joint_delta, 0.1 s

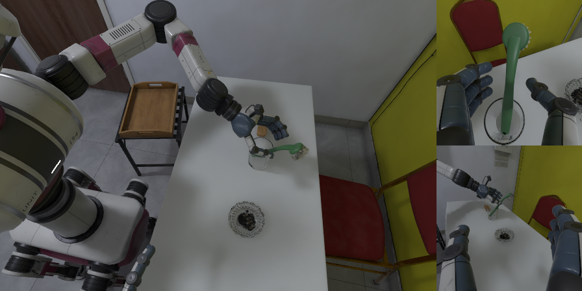R joints 142 78 48 127 28 -15 -41, 572 -166 262, 50 86 -7, 86 -48 19, 126, tips 0 -75 145, 23 74 147, 0 74 147, -23 74 147. L joints 120 60 69 113 -148 -39 153, 737 245 157, 85 -22 -48, -33 -93 -17, 53, tips 0 36 145, 23 -35 146, 0 -34 146, -23 -35 146. Torso joints 118. Camera 664 -192 742, -12 56 -82, 98 21 -1

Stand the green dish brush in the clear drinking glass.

L514521499529509488492501t500500500i500500500m500500500r500500500
